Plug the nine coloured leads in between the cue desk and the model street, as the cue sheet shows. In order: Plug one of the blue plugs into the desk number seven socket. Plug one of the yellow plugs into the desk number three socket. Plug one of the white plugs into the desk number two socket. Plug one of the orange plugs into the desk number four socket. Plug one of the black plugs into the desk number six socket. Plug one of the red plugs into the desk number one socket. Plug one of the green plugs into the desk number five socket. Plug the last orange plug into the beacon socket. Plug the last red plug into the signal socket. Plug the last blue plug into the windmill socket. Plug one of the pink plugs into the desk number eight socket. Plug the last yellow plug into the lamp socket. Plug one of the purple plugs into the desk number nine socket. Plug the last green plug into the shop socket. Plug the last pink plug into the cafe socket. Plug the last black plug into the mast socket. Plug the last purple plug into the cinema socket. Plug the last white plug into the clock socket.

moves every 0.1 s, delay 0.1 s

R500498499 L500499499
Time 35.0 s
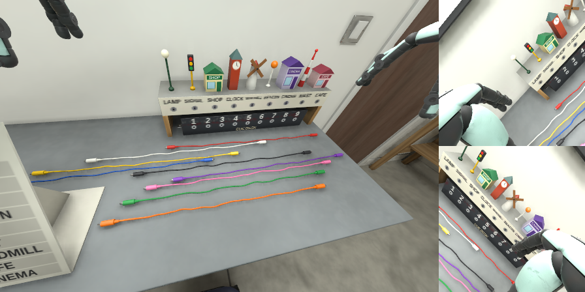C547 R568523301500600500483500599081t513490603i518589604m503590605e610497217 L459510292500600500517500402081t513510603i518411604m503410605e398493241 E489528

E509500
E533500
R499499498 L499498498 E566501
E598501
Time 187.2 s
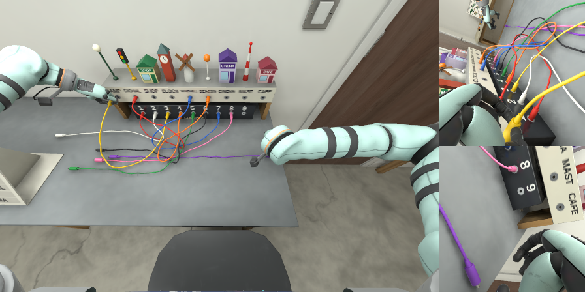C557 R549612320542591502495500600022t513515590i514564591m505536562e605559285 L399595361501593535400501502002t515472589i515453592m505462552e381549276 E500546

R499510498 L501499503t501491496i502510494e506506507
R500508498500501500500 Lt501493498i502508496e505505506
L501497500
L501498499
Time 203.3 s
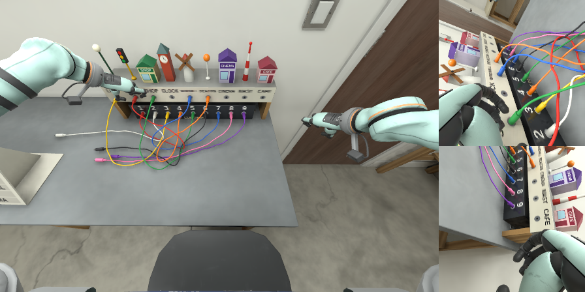C557 R579593325530590530430500571023t513515590i513564591m505537562e630531243 L423585355489593534404499472029t513489591i513431591m505464562e377547272 E500546

L468499470501473500500
L467501469501473501500
L467503469501473501500
L468506470500473501500
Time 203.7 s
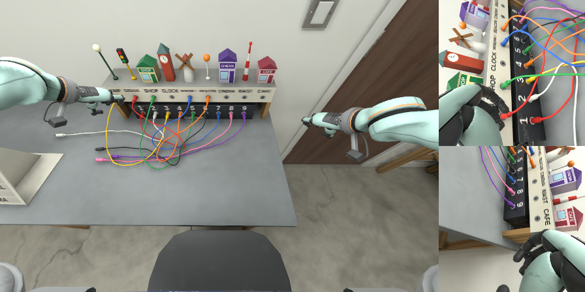C557 R579593325530590530430500571023t513515590i513564591m505537562e630531244 L407586342475592529424500435030t513490591i513431591m505464562e368535253 E500546

L468508470500473501500
L468510471501472501500
L470513472500472501500
L472516473500472502500
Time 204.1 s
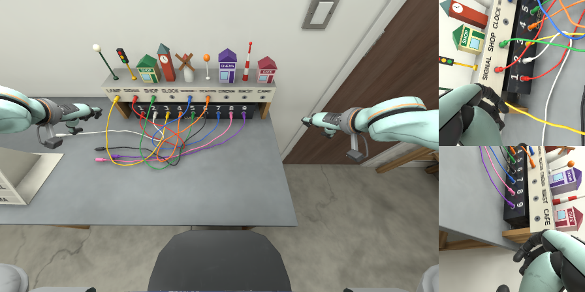C557 R579594325530590530430500571023t513515590i513564591m505537562e630531244 L393590330464592517458500409030t513490591i513431591m505464562e368526240 E500546

L474520476500473502500
L477523479500476502500
L483523485500486501500
L490519490
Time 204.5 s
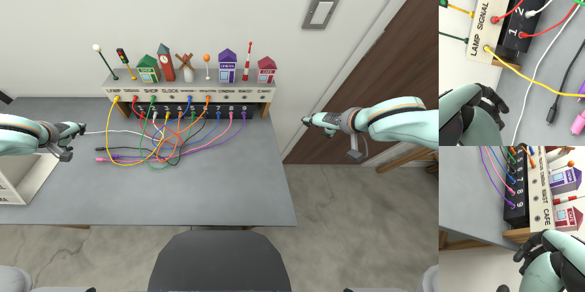C557 R579594325530590530430500571023t513515590i513564591m505537562e630531244 L381600319458591503493500400030t513490591i513431591m505464562e368524237 E500546

L496510494
hold
L500499499
hold
L500499499500499500500 B500499500
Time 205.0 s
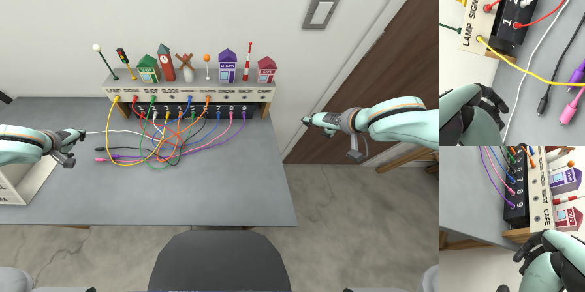C557 R579593325530590530430500571023t513515590i513564591m505537562e630531244 L379604318458591502494500400030t513490591i513431591m505464562e367525237 E500546

B500493500
B500484500
B500483500
B500490500
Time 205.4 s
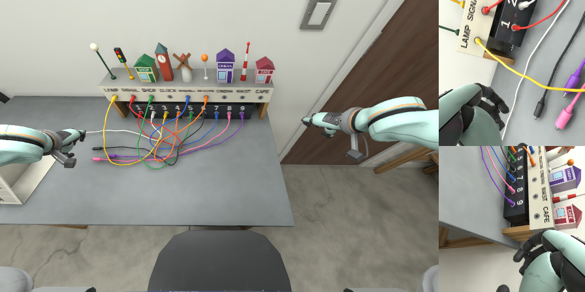C557 R580593325531590530430500571023t513515590i513564591m505537562e630531244 L380605318458591502495500400030t513490591i513431591m505464562e368525237 E500546

hold
hold
L494502499
hold
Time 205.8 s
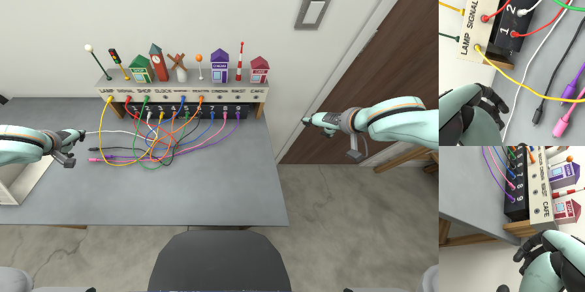C557 R579593325530590530429500571023t513515590i513564591m505537562e630531244 L379604318458591502495500400030t513490591i513431591m505464562e368525237 E500546

hold
hold
hold
hold
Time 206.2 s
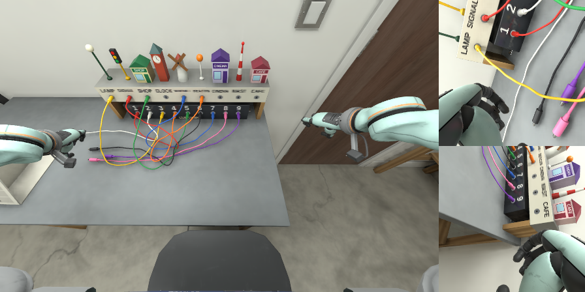C557 R579594325530590530430500571023t513515590i513564591m505537562e629531244 L379604318458591502495500400030t513490591i513431591m505464562e367525237 E500546

hold
L500507499t500495500i500505501
L500516499
L500519499
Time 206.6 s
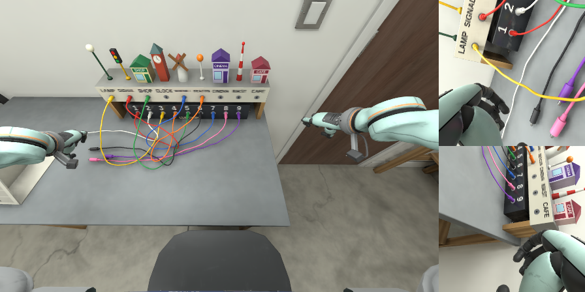C557 R579593325530590530430500571023t513515590i513564591m505537562e630531244 L380607318458591502495500400027t513488591i513434591m505464562e367526238 E500546

L500518499t501497500i501505500
L500518498i501505500
L500518498i501505500
L500518498t500498500i500505500
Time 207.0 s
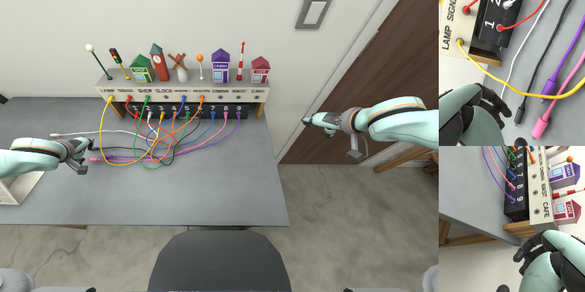C557 R579593325530590530430500571023t513515590i513564591m505537562e630531244 L379616318458591502495500400020t514484591i514440592m505464562e366531240 E500546

L500518499t500497500i500505500
L501516499t500496500i500505500
L501514499t501496500i501505500
L500509499t501496500i501505500
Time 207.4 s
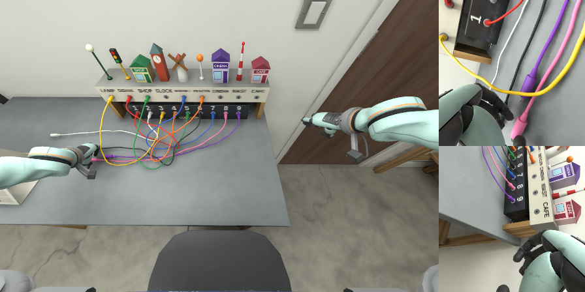C557 R579593325530590530430500571023t513515590i513564591m505537562e630531244 L379623317458591502495500400014t514481591i514445592m505464562e365537243 E500546

L500505499t501496500i501505500
L500503498t500496500i500505500
L500503498i500505500
Lt500497500i500505501
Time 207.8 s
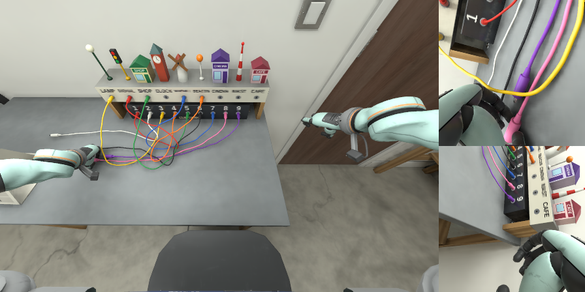C557 R579594325530590530430500571023t513515590i513564591m505537562e629531244 L379626318458591502495500400006t514476591i515450591m505464562e365540244 E500546

L499503499t501496500
Lt501498499i500502499
Lt502491496i502508496m500500498
Lt502485492i503513492m500500497
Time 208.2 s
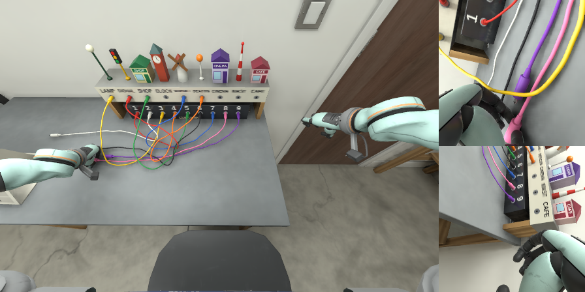C557 R579594325530590530430500571023t513515590i513564591m505537562e629531244 L379626318458591502495500400004t514474590i515452591m505464562e365540244 E500546

Lt503484492i503514492
Lm500500497
Lt502485493m500500497
L499501497
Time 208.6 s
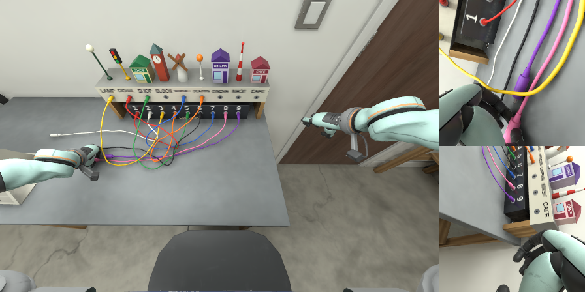C557 R579594325530590530430500571023t513515590i513564591m505537562e629531244 L379626318458591502495500400002t515473589i516453590m505464558e365540244 E500546

L500493494m500500497
L500481489
L501463483t502487494i503513492m500500498
L505451478500502500500t501489495i502511494m500500498
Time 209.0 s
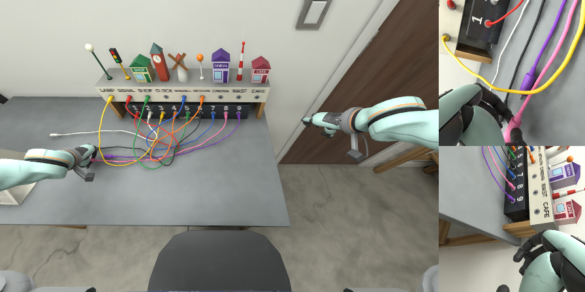C557 R579593325530590530430500571023t513515590i513564591m505537562e630531244 L380620314458591502495500400002t515472590i515453591m505463555e366536241 E500546

L514448482500509500500t502488494i503513492m500499498
L523450492500516499500t502486493i503514491
L533457506500519499500t502485492i502515490
L540465517499519499500
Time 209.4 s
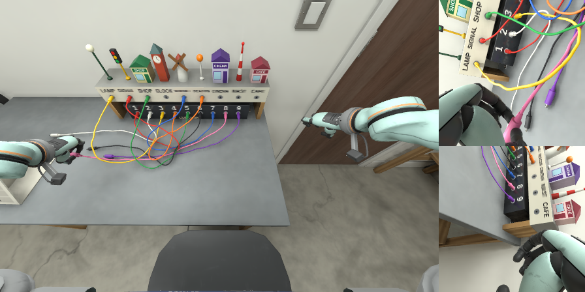C557 R579593325530590530430500571023t513515590i513564591m505537562e629531244 L387599310459591509479500402002t515472590i515453591m505463553e370516231 E500546

L546473523499518499500
L550478524500518498500
L553482521500517498500
L555486517500516499500
